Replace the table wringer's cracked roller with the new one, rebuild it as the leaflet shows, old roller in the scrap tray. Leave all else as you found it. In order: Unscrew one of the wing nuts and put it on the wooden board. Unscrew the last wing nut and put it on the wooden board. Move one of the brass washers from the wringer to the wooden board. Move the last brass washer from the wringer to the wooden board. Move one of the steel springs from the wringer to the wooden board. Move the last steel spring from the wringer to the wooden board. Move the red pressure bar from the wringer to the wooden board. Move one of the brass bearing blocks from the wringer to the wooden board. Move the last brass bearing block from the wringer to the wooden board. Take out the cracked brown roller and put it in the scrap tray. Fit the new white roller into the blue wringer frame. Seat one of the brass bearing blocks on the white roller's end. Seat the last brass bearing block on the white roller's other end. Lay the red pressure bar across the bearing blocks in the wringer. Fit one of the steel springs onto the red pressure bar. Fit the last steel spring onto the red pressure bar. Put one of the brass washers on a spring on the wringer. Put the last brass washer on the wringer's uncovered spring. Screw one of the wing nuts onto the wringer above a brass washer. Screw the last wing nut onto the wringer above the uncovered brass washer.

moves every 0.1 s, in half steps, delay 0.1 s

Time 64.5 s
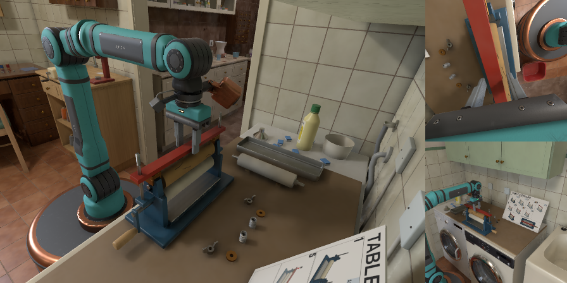C529 R490586380500600500418500557044

R498498502500500500467
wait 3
R500480502
R500462502
R498438502
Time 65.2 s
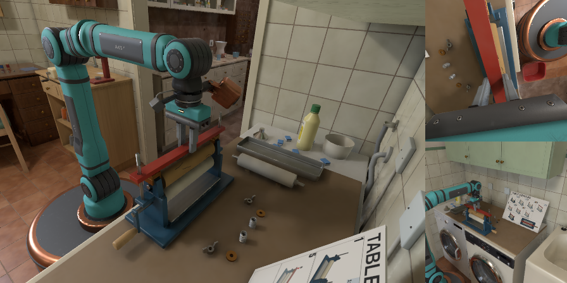C529 R490585380500600500418500557028

R498424502
R498418502
R500416500
R507414495
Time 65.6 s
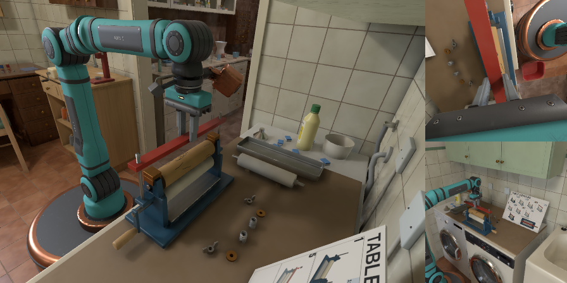C529 R490574380500600500418500557028

R520416486
R548436465
R579466445
R597510431
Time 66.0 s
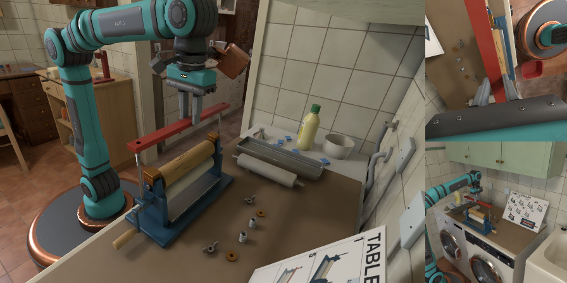C529 R494562377500600500418500557028

R597548431
R575586446
R548614465
R526634481
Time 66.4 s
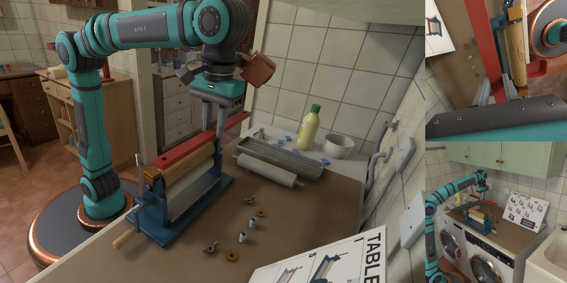C529 R509570366499600501418499557028

R515642490
R511646493
R509646495
R507646495
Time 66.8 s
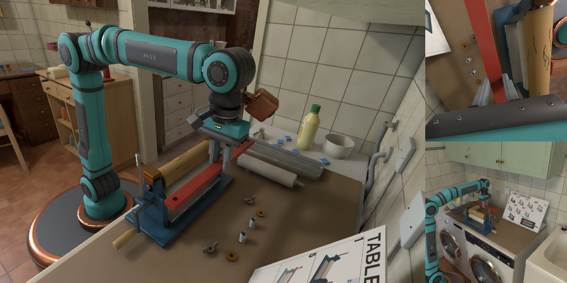C529 R512593364500600500418500557028

R506644497
R504642498
R502632500
R498606502
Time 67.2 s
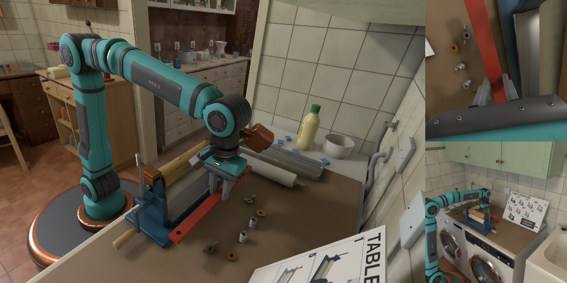C529 R513617363500600500418500557028

R498572502
R498538502
R498516504500500500517
hold
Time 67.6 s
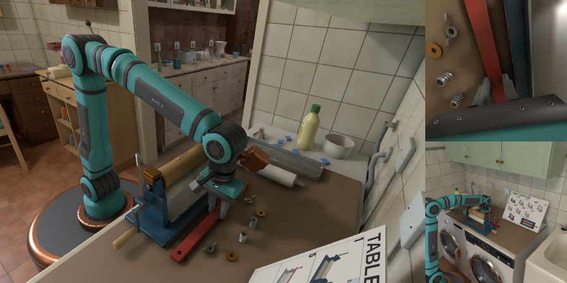C529 R513629363500600500418500557029

hold
hold
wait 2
R498478502
R498454500
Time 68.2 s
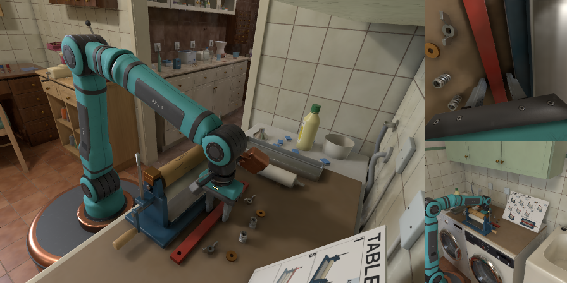C529 R513629363500600500418499557045

R494416499498500498500
R489386495498500498503
R477366489
R464360484500500500500
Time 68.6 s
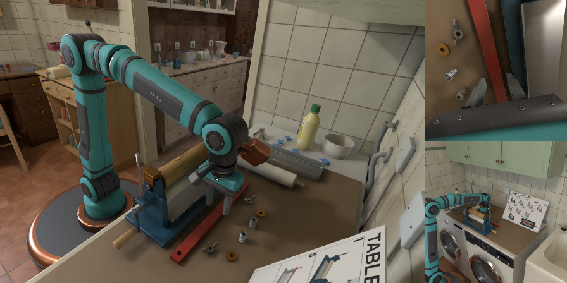C529 R512617363501600500418501557048

R456362477
R451364474
R442366475
R430374478
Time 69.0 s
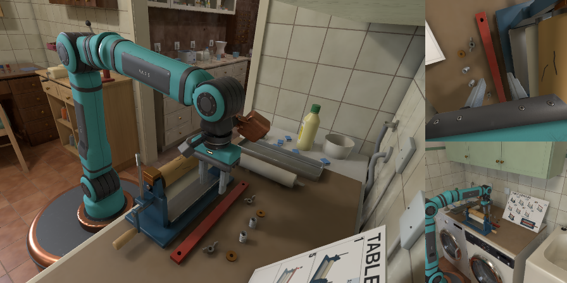C529 R506596359501600500418501557048

R408396481
R385422485
R366452488
R362478494
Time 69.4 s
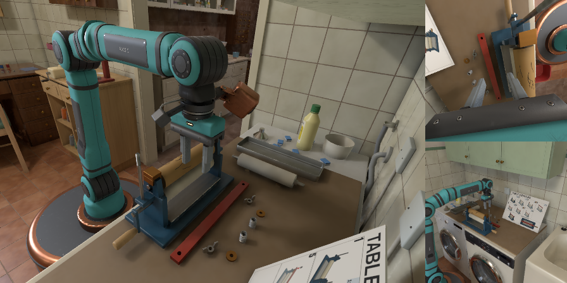C529 R492580355501600500418501557048

R379512498
R405540501
R441560501
R470562500
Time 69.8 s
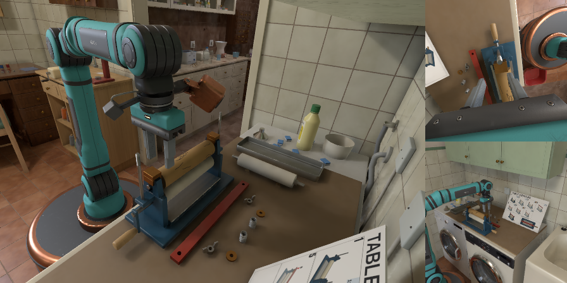C529 R474582354501600500418501557048

R490544501
R496524502
hold
R498500504500500500460
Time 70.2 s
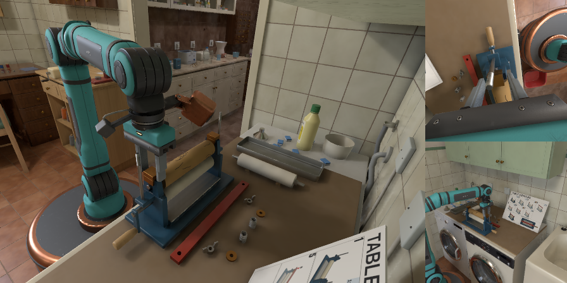C529 R472589354500600500418500557048

R498498504500500500460
R498498504500500500460
hold
hold
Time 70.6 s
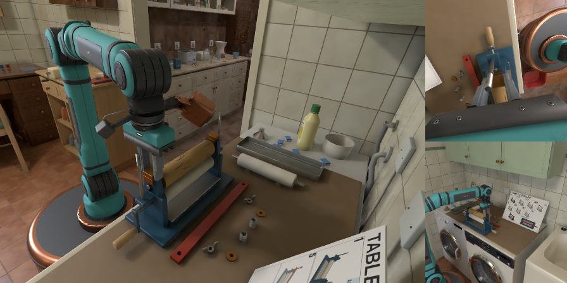C529 R472589354500600500418500557031

R500498502
hold
hold
hold
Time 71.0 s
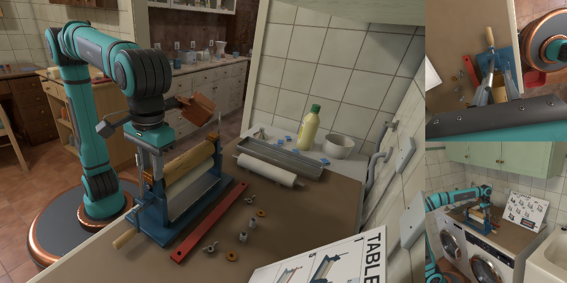C529 R472589354500600500418500557031

hold
hold
R498478502
R500456502
R512430499
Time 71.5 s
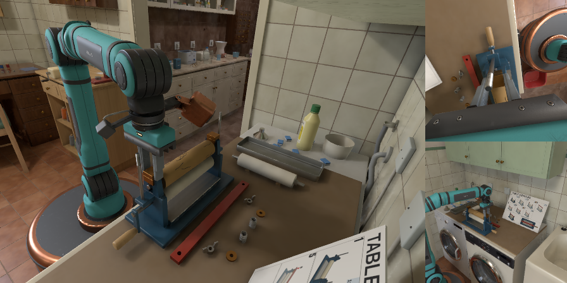C529 R472588354500600500418500557031

R531418494
R568434484
R602464474
R625500468
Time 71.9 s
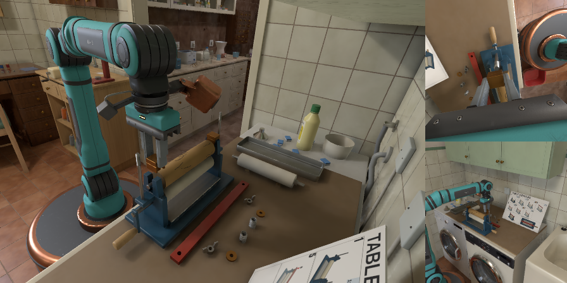C529 R478577353500600500418500557031

R631532467
R620562472
R605586476
R591606480
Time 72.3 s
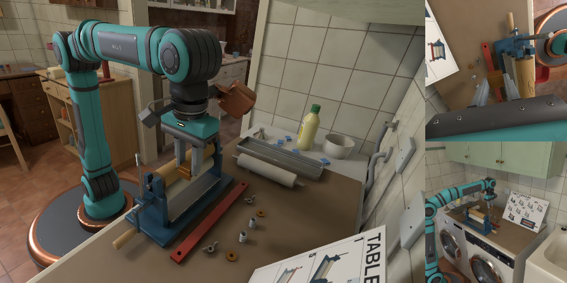C529 R498582347500600500418500557031

R580618483
R570626486
R562630487
R543632493
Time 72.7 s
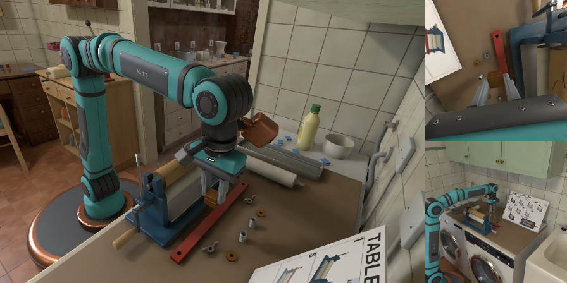C529 R511601345500600500418500557031

R525626497
R508602501
R500572502
R498540502
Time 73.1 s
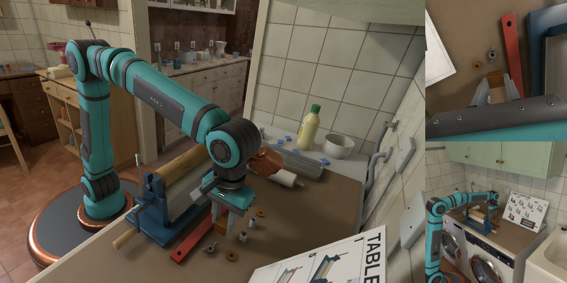C529 R516620344500600500418500557031

R498518502500500500516
R498504502
hold
hold
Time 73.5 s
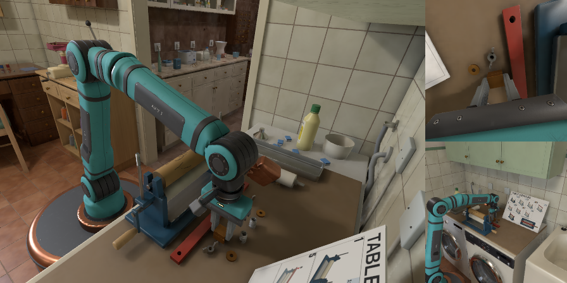C529 R516624344500600500418500557031

hold
hold
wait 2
R498478502
R500454504
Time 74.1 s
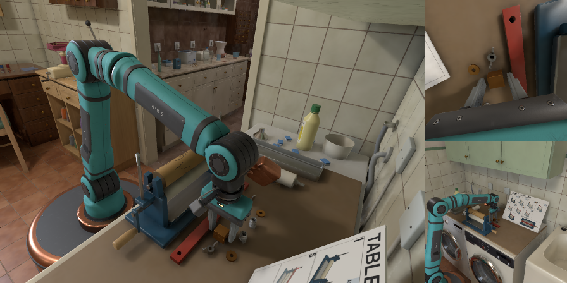C529 R516624344500600500418500557047

R499418512
R497392522
R493380545
R488380565
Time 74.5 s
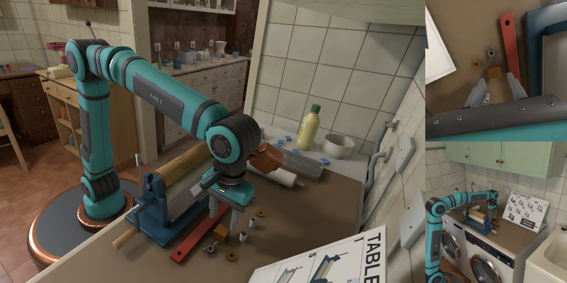C529 R515610346500600500418500557047

R486384585
R487386593
R487390597
R486396601
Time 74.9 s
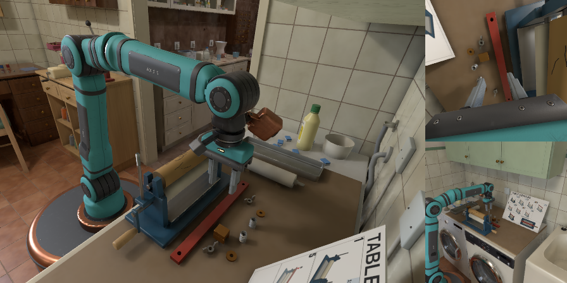C529 R513593359500600500418500557047

R485408611
R484426621
R483448631
R482468639
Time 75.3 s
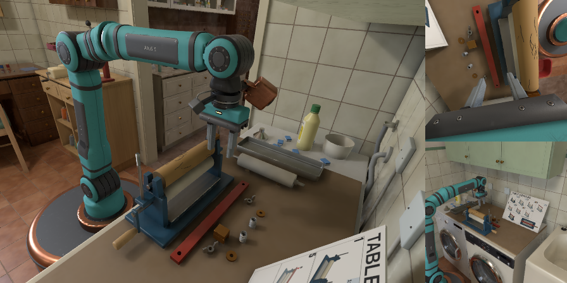C529 R511580377500600500418500557047

R481484643
R484496641
R486520619
R489542591
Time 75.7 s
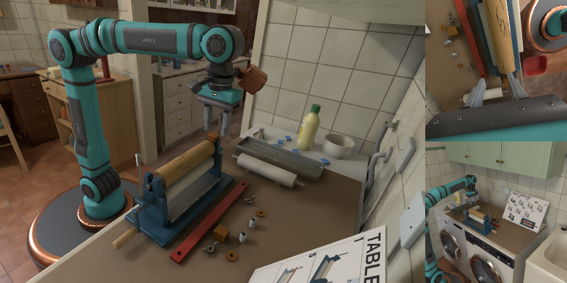C529 R508579399500600499418500557047

R494558554
R495560528
R497544510
hold
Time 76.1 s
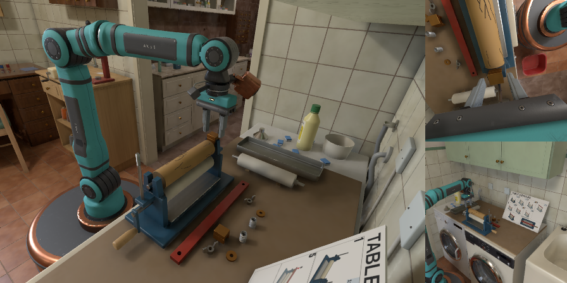C529 R508588405500600500418500557047

hold
R498500502500500498460
R498498502500500500460
R498498502500500500460
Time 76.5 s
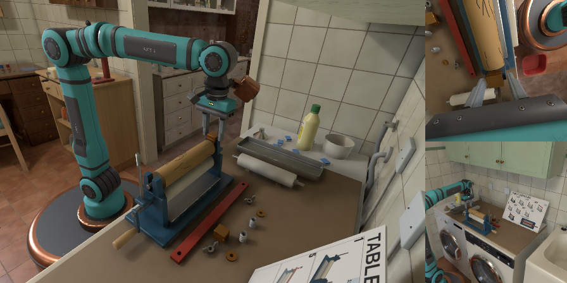C529 R508589405500600500418500557032

R498498500500500500469
hold
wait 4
R498498502
R498494502
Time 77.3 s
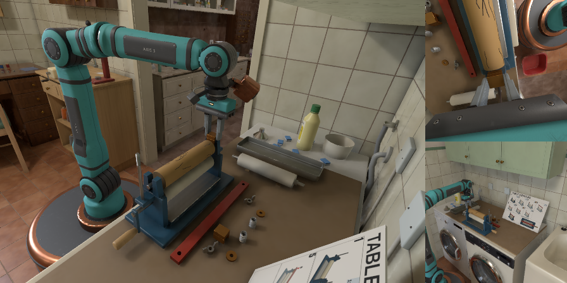C529 R508589405500600500418500557031

R498478502
R500456500
R505432489
R517420472
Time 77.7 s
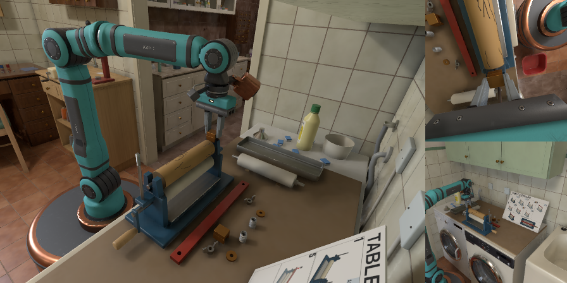C529 R508584405500600500418500557031

R537436440
R557464412
R571500392
R574530386
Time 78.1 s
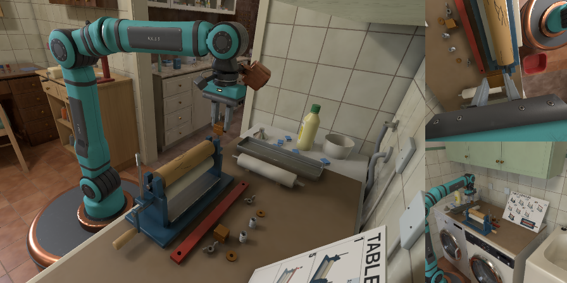C529 R515577394500600501418500557031

R565562395
R555588406
R547608421
R542618430
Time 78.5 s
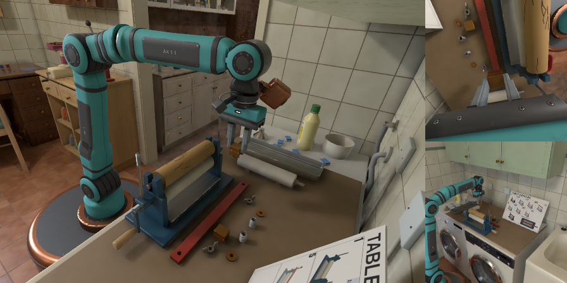C529 R526589378500600501418500557031

R537626438
R533630445
R521630462
R512626479
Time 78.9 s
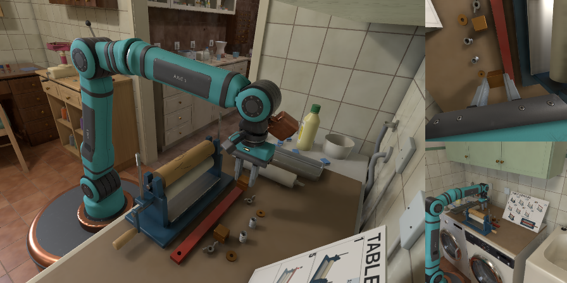C529 R532609369500600501418500557031

R503602494
R500572500
R498540502
R498516502498500500516
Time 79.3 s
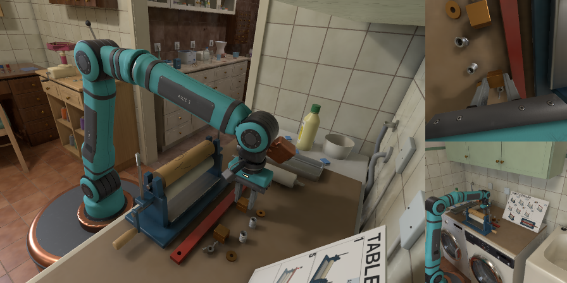C529 R532623368500600500418500557031

R498504502
hold
hold
hold
hold
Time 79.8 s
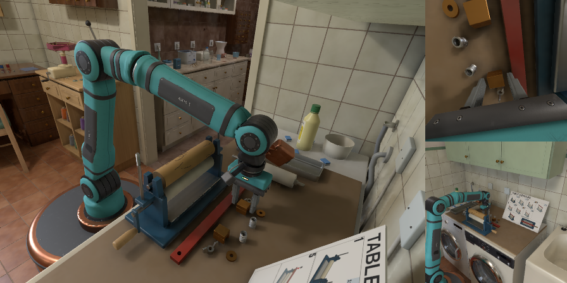C529 R532624367500600500418500557047

R500474502
R498448504
R487408505
R475378507500500500523
R454364513
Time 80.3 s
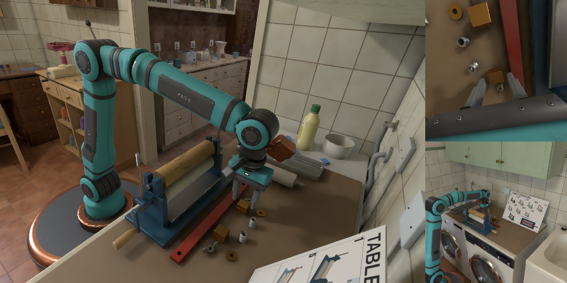C529 R532616368500600499418500557048

R436360517
R419364521
R409370522
R396386526
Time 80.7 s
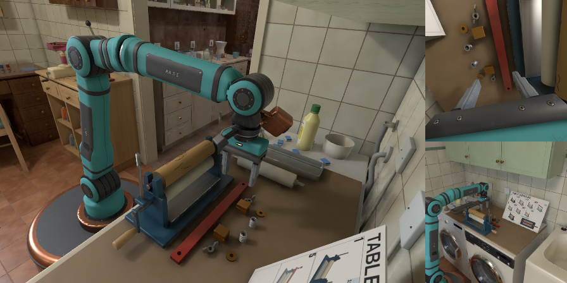C529 R522595370500600500418500557070

R384404529
R367432533500500500500
R359462534
R374502530
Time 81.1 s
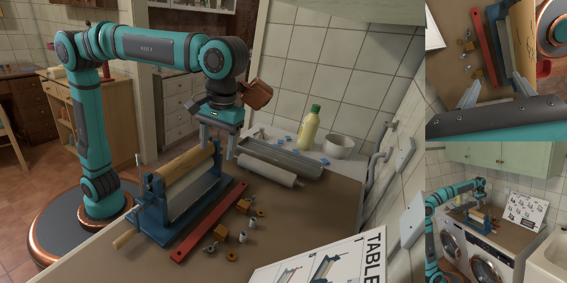C529 R504581374501600500418501557070

R398536524
R438568515
R467584508
R485586504
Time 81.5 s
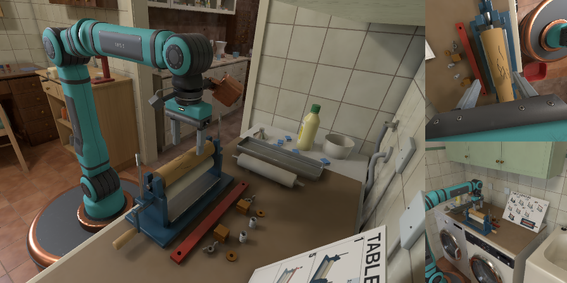C529 R489586377501600500418501557070

R494576503
R498550502
R498526502
hold
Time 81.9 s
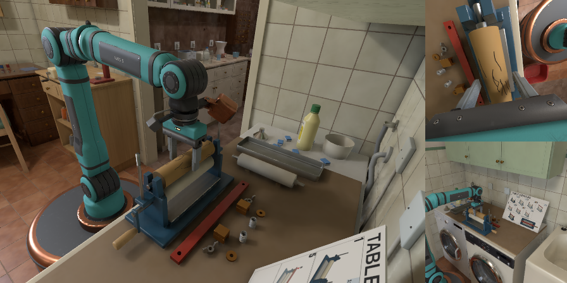C529 R488598377500600500418500557070

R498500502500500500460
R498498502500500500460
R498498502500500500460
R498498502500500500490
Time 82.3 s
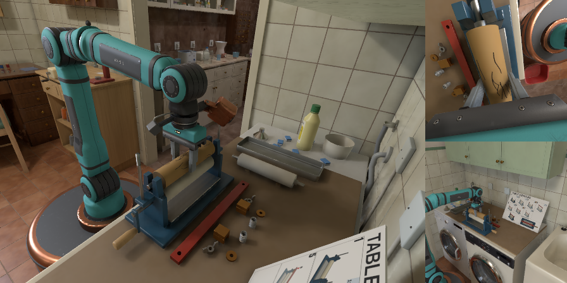C529 R488599377500600500418500557050

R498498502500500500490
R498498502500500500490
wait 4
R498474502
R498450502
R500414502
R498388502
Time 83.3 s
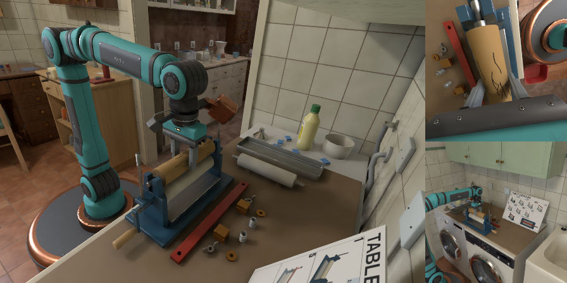C529 R488593377500600500418500557050

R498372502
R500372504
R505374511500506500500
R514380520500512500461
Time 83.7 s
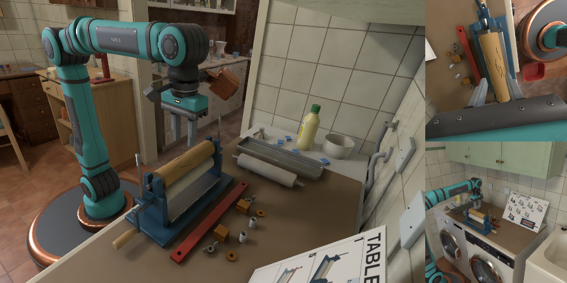C529 R488574377500600500418500557040

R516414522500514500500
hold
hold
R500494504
